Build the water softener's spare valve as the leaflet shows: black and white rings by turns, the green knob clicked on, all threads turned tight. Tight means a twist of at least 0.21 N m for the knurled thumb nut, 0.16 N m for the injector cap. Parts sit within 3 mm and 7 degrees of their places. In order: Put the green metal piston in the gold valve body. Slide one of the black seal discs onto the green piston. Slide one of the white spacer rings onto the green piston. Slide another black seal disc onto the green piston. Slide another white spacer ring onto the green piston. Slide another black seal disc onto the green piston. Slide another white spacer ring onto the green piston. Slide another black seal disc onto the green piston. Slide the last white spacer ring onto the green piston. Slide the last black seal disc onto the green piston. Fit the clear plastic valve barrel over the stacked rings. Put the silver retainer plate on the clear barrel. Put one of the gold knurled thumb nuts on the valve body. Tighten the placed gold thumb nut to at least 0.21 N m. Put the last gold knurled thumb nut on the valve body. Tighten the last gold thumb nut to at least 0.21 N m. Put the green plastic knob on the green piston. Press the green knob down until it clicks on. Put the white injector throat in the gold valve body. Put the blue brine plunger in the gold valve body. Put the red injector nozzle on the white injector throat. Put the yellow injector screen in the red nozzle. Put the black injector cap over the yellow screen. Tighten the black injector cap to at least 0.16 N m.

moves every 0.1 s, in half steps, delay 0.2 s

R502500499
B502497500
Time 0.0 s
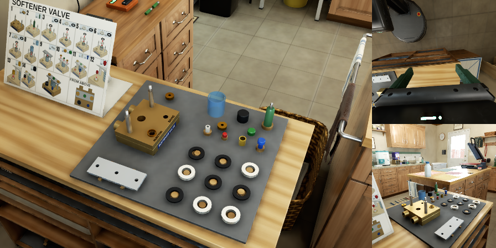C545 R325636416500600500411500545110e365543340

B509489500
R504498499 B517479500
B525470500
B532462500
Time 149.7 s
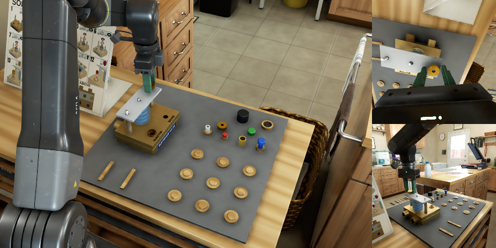C545 R473679469500600500486500599038e447564400

R499498498500398500500
R499498496500398500500
R501498498500398500500
R501498498500398500500
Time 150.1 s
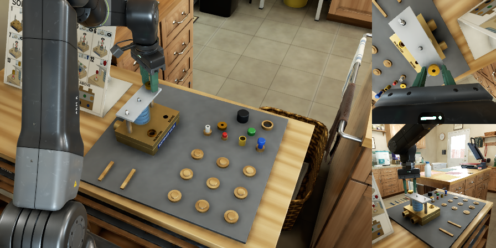C545 R473679469500600500420500561038e447564400

R501498498500398500500
R501498498500396500500
R501500498500396500500
R501500498500398500500
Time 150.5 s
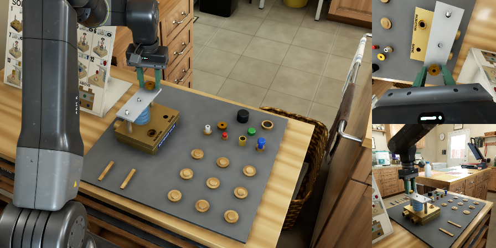C545 R473679469500600500400500496038e447564400

R499498498500398500500
R499498498502398501500
R501498496502398501500
R501498496500398500500
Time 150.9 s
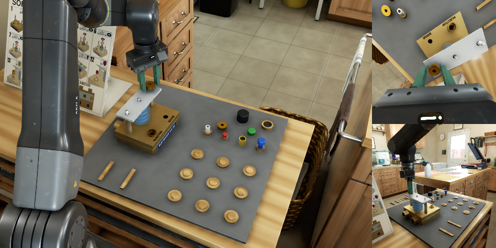C545 R473679469500600500439500420038e447564400

R501498498501398498500
R500498500500396500500
R501498498500396500500
R501500498500398500500
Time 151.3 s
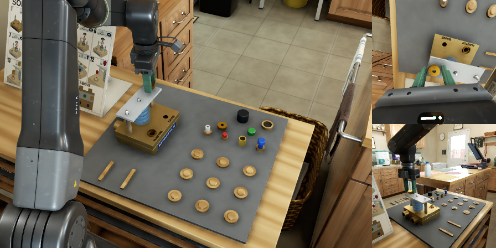C545 R473679469500600500504500400038e447564400

R499498498500398500500
R499498498500404500500
R501498498502442501500
R501498498502480501500
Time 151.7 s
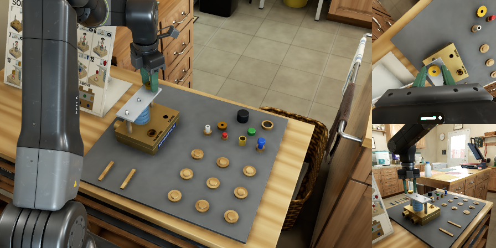C545 R473679469500600499572499431038e447564400

hold
hold
R501500498500502500481
hold
